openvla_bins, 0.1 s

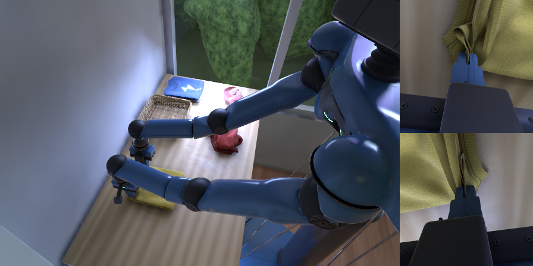R -243 145 1194, -2 71 70, -97 -19 17, 3. L -280 249 1102, 2 61 79, 97 19 -17, 3. Base. Camera 1036, 3 -66 -75

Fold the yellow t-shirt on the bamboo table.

128 128 128 127 128 128 43 128 128 128 127 128 128 44 128 128 128
